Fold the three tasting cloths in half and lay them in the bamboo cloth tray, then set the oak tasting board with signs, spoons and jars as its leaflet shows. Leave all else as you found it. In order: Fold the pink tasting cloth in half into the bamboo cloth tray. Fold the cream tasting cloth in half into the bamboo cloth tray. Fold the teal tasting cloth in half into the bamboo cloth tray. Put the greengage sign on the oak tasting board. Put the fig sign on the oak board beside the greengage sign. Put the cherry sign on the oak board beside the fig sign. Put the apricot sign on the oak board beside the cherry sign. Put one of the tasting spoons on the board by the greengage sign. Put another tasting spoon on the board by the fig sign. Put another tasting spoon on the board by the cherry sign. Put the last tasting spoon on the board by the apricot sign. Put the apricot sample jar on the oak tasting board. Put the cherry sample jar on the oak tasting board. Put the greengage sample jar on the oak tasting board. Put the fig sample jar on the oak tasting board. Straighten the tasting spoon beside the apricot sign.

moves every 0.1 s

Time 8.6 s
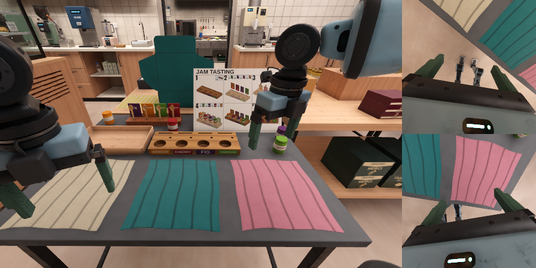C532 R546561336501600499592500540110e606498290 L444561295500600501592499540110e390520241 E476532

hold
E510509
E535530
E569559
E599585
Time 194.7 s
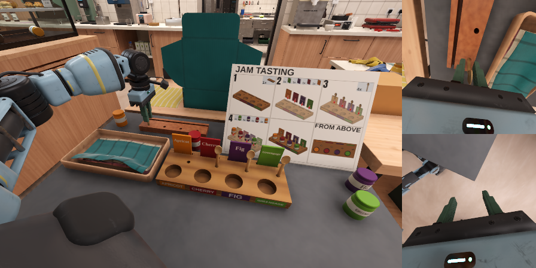C538 R596565213500600500590500543060e610525139 L447589390500600500480500402019e401540329 E540538

L500500500
L500500500500500500495
hold
L500500500500500500497
hold
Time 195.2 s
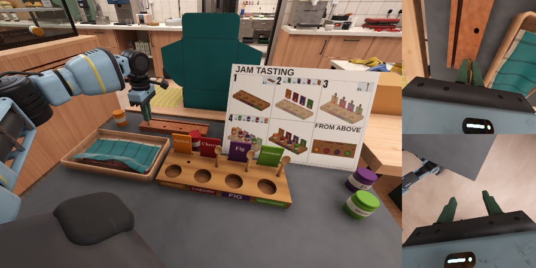C538 R596565213500600500590500543060e610525139 L447589390500600500480500402008e401540329 E540538

hold
hold
L500494500
L500487500
L500485500
L500484500
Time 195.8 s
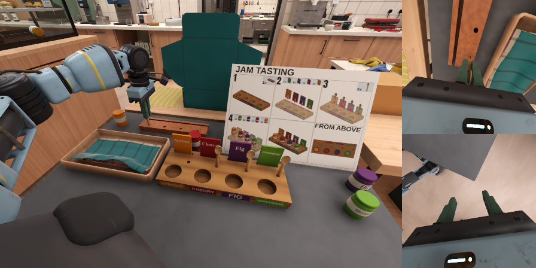C538 R596565213500600500590500543060e610525139 L447585390500600500480500402008e401539329 E540538

L500477499
L501469497
L503467494
L505469492e502489499
L508473488
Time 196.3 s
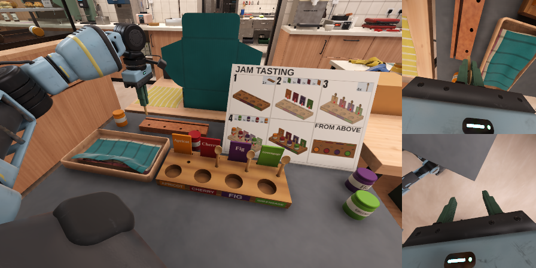C538 R596566213500600500590500543060e610525139 L448570388500600500480500402008e402535329 E540538

L510476483
L513480479
L516484476
L519489474
L520493472
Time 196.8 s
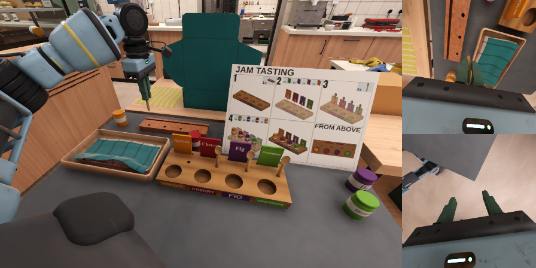C538 R596566213500600500590500543060e610525139 L456560376500600501480501402008e402533329 E540538

L522497470
L523499469
L523500468e503497501
L523501468e503496501
L523500468e505496502
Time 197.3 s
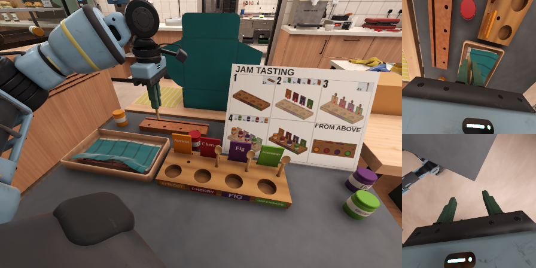C538 R596565213500600500590500543060e610525139 L468559359500600500480500402008e403532329 E540538

L524500469e509496504
L524501471e512496505
L524503472e513495505
L525505475
L526508479500500500500
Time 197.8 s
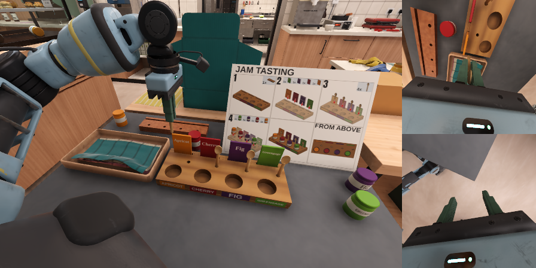C538 R596565213500600500590500543060e610525139 L481560344500600500480500402008e409530332 E540538

L524512484
L520515488
L514519492
L509523495
L504526498
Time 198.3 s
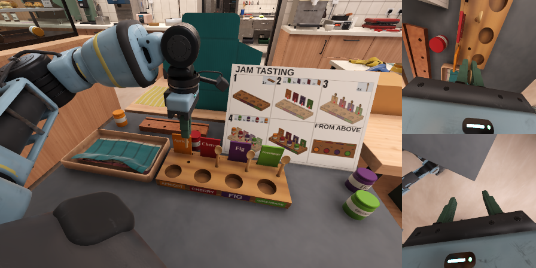C538 R596566213500600500590500543060e610525139 L490570337500600500480500402008e416532334 E540538

L501527499
L500522500
L500516500
L500512500e498502500
L500509500e498500500
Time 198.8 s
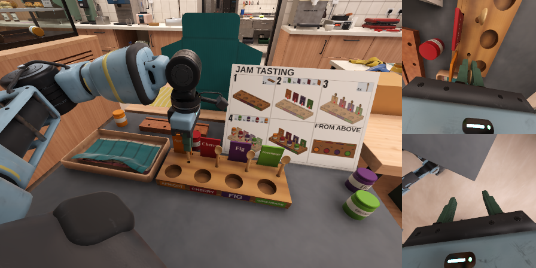C538 R596566213500600500590500543060e610525139 L491581337500600500480500402008e415536334 E540538

L500505500e499499500
hold
hold
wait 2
L500501500
L500502500
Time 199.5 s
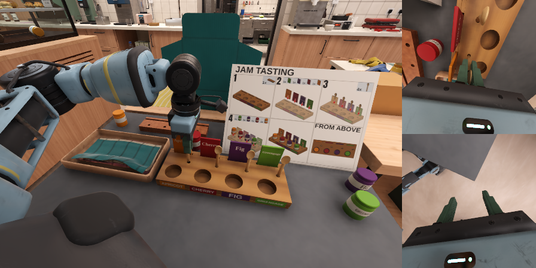C538 R596566213500600500590500543060e610525139 L491582337500600500480500402008e414535334 E540538

L500505500
L500506500
L500504500
hold
hold
L500503500
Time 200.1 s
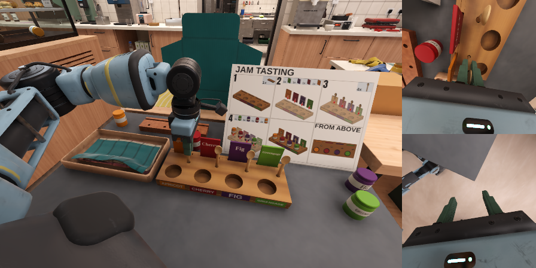C538 R596566213500600500590500543060e610525139 L491584337500600500480500402008e414536334 E540538

L500506500
L500507500
L500507500
L500507500
L500506500
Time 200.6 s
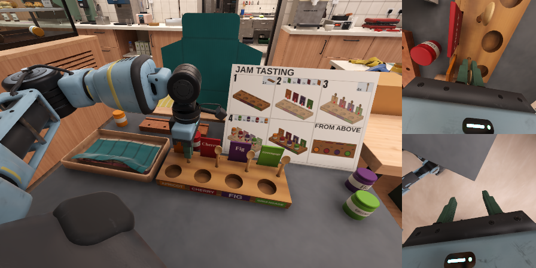C538 R596566213500600500590500543060e610525139 L491587337500600500480500402008e414537334 E540538

hold
L500501500
hold
hold
hold
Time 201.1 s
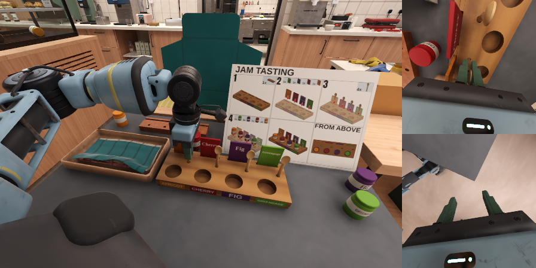C538 R596566213500600500590500543060e610525139 L491588337500600500480500402008e414538335 E540538

hold
hold
hold
L500500500500500500511
hold
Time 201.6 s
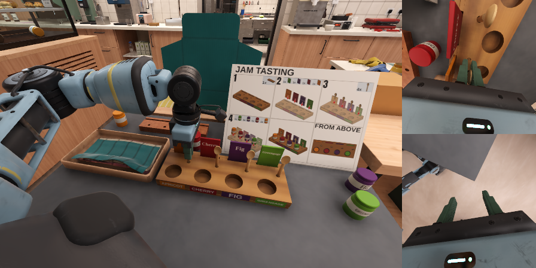C538 R596566213500600500590500543060e610525139 L491588337500600500480500402014e414538335 E540538

hold
L500497500
L500488500
L500478501
L500474500
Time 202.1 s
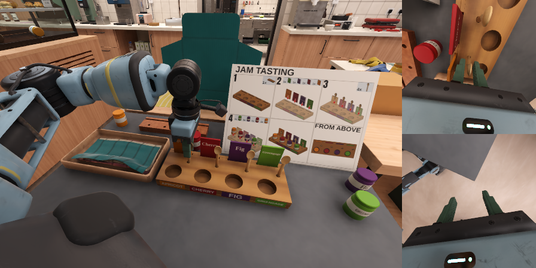C538 R596566213500600500590500543060e610525139 L491583337500600500480500402019e414536334 E540538

L500473500
L501473500
L501475500
L500485500
hold
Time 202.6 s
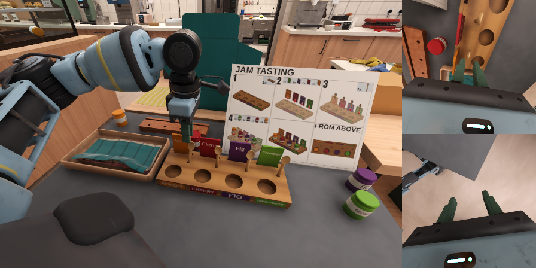C538 R596566213500600500590500543060e610525139 L491570337500600500480500402019e416532335 E540538

hold
hold
L500500500
hold
L498500502500500500506e499497499
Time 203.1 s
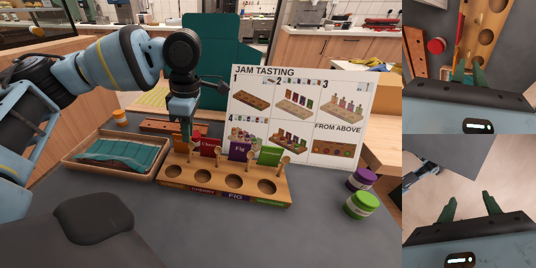C538 R596566213500600500590500543060e610525139 L491570337500600500480500402019e416532334 E540538

L488499510500497500500e489498496
L478498518500493500510
L472498522500492500500
L471499522500492500506
L472499522500492500500
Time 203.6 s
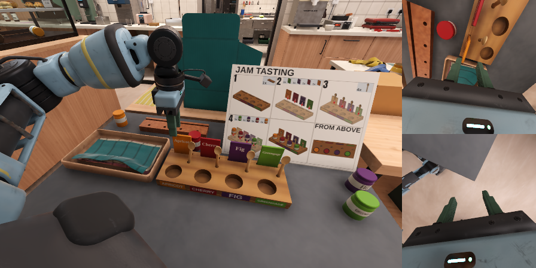C538 R596566213500600500590500543060e610525139 L480570346500600500490500400035e407534331 E540538

L471500523500492500504
L469502525500491500500
L468503527500489500504
L467505528501488501500
L467506528501488501504
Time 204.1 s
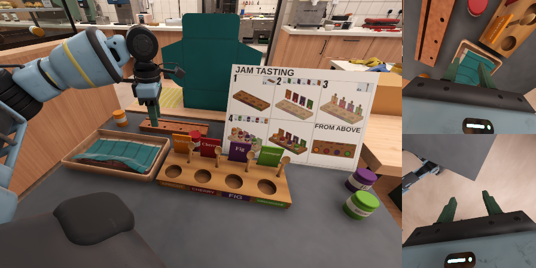C538 R596566213500600500590500543060e610525139 L463571360500600500509500400043e397537326 E540538

L466506528500489500500
L466505528500489500504
L466506528500488500500
L467506528501488500505
L466506528501489501500
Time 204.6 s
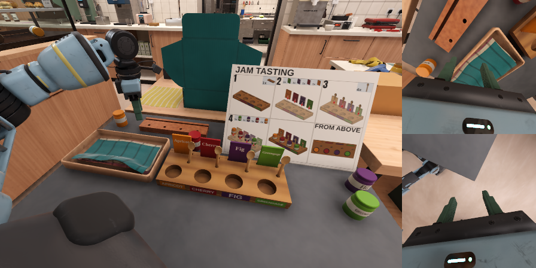C538 R596566213500600500590500543060e610525139 L445574376500600500531500405056e392539323 E540538

Re500501500 L466505528500489501504e498498498
L467505528500488500500e500497500
L467505528501488500504
L466506528501489501500
L466506529501489500504
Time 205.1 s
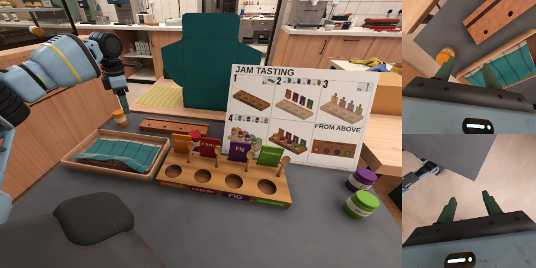C538 R596566213500600500590500543060e610525139 L426577391500600500550500414064e393538324 E540538

L467506528500489500500
L469505526500489501500
L481503516501493501500
L494501506
hold
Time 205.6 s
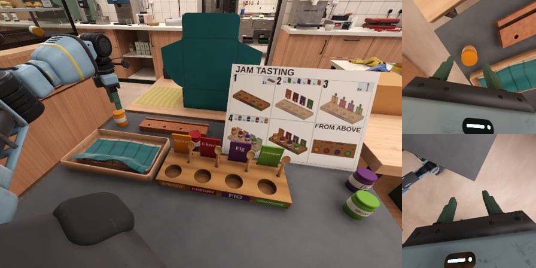C538 R596566213500600500590500543060e610525139 L414579401500600500562500422068e398538327 E540538

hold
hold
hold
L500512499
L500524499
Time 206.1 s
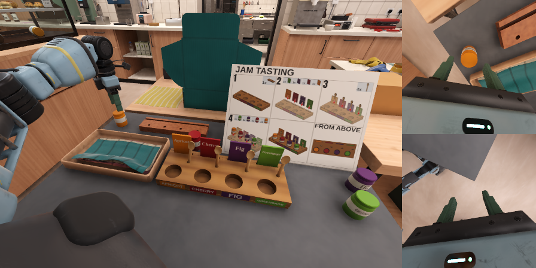C538 R596566213500600500590500543060e610525139 L414583401500600500562500422068e397539327 E540538

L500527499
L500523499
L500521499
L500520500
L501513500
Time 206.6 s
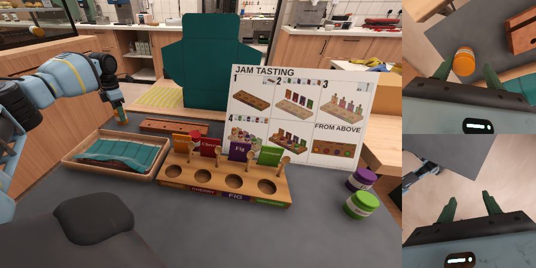C538 R596566213500600500590500543060e610525139 L414594401499600501562501422069e396542326 E540538

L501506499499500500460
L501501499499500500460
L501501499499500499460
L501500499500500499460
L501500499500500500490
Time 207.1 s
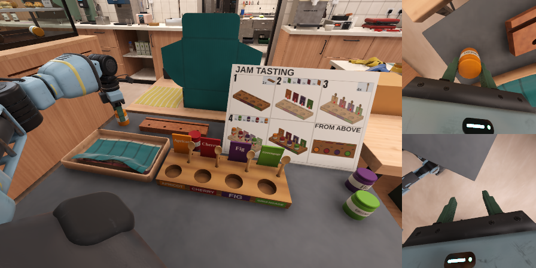C538 R596566213500600500590500543060e610525139 L414595401500600501563501422045e396542326 E540538

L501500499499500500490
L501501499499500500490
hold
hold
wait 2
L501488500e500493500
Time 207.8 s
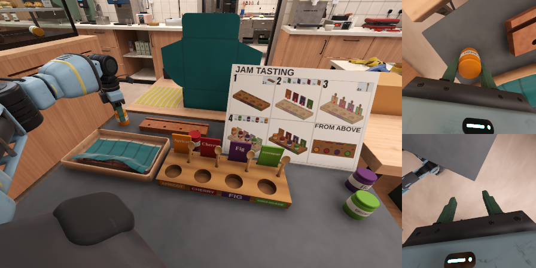C538 R596566213500600500590500543060e610525139 L414595401499600500563500422045e396542326 E540538

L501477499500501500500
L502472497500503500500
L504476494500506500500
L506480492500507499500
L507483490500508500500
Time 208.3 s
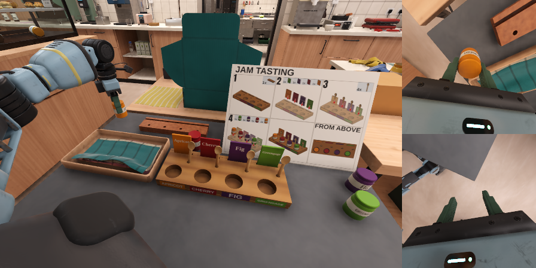C538 R596566213500600500590500543060e610525139 L416582398500600500556500417045e395539325 E540538

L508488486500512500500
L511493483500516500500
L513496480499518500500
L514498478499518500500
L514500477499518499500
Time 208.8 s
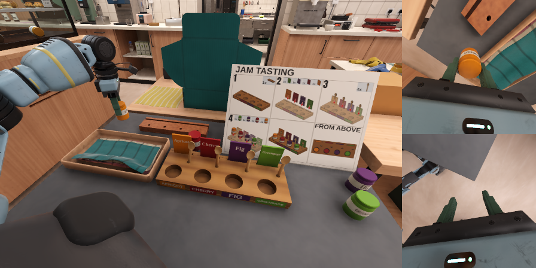C538 R596566213500600500590500543060e610525139 L422579388499600500528500404045e389540321 E540538

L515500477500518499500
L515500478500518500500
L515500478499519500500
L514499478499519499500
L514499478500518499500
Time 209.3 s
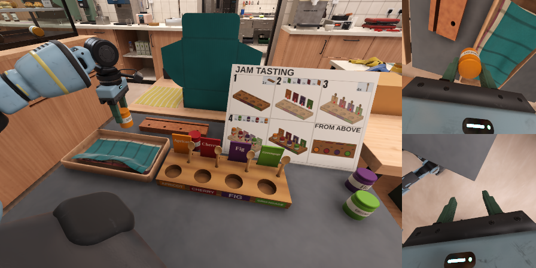C538 R596566213500600500590500543060e610525139 L430579376500600500493500400045e384541317 E540538

L514499477500518500500
L515500477499519500500
L514500478499518500500
L514500478500518500500
L515499477500518499500
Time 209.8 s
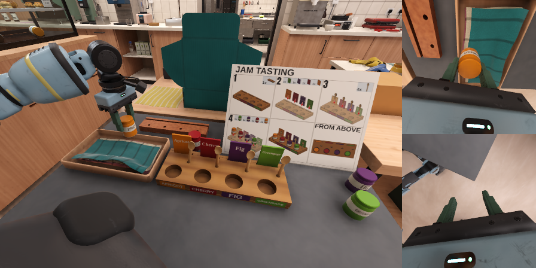C538 R596566213500600500590500543060e610525139 L438580363500600501459500409045e381542314 E540538

L515499477499518499500
L514499478499518500500
L514500478500519500500
L515500478500519500500
L514500478499518500500
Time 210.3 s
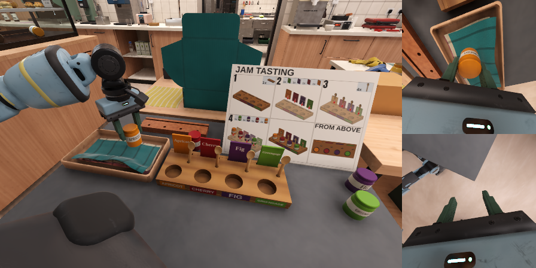C538 R596566213500600500590500543060e610525139 L446580351500600500430500428045e381542314 E540538

L514499478499518500500
L515499478500518499500
L516500478500518499500
L518500480500518500500
L521500483499519500500
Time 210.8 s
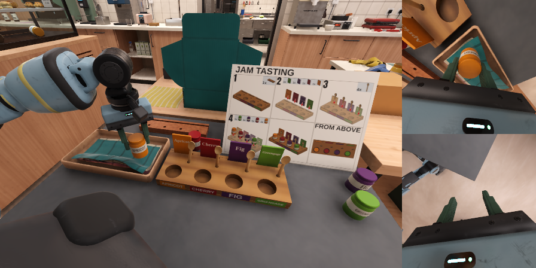C538 R596566213500600500590500543060e610525139 L455580340500600501410500456045e383541316 E540538

L523500485499519500500
Re500501500 L525501487500518500500e517494514
L527501488500518500500e519493515
L528500489500518499500e521494516
L527502489500518500500e522494514
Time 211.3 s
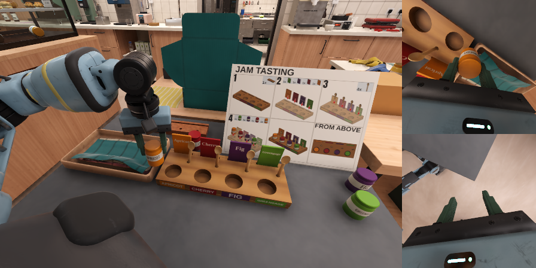C538 R596566213500600500590500543060e610526139 L469580333500600500401500489045e392539323 E540538

L526503490500518500500
L524503491500518500500
L519506493499517499500
L514508496499514499500
L508509498500508500500
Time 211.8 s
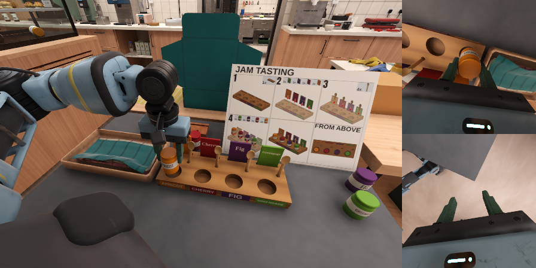C538 R596566213500600500590500543060e610526139 L479583329500600500402500519045e402537329 E540538

L504509499
L502506499
hold
hold
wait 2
L499500503
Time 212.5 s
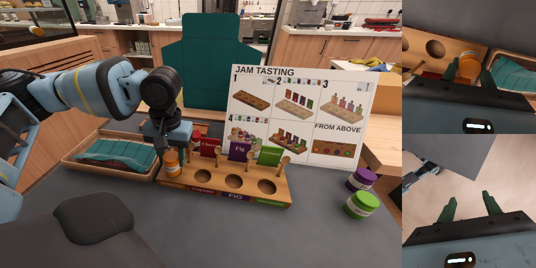C538 R596566213500600500590500543060e610526139 L480586329500600500402500520045e403538330 E540538

L499501506
L500503504
L500504501
L500504500
L500504500
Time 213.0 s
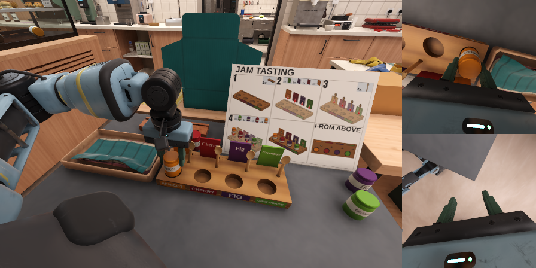C538 R596566213500600500590500543060e610526139 L480588330500600500402500520045e403538330 E540538

hold
hold
L500500500
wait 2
L500502500
L500505500
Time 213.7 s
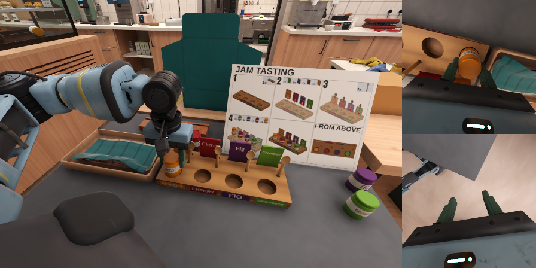C538 R596566213500600500590500543060e610526139 L480589330500600500402500520045e403539330 E540538

L500506500
L500506500
L500506500
L500505500
L500503500
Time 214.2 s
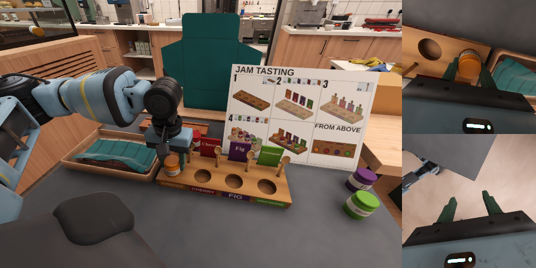C538 R596566213500600500590500543060e610526139 L480592330500600500402500520045e403540330 E540538

hold
hold
hold
L500501500500500500515
L500500500
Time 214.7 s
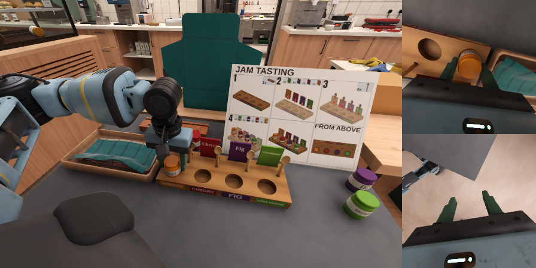C538 R596566213500600500590500543060e610526139 L480592330500600501402500520059e403540330 E540538

L500499500
L500496500
L500486500
L501474500
Re500500499 L501468500e502487500
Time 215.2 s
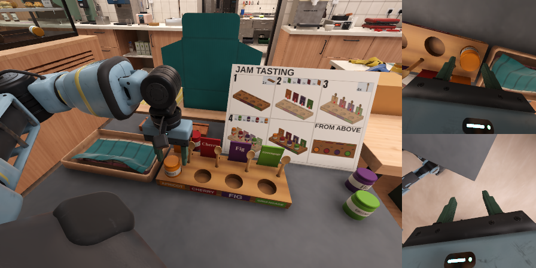C538 R596566213500600500590500543060e610526139 L480584330500600500402500520060e403538330 E540538

L500467500
L500468500
L500470500
L500481500
hold
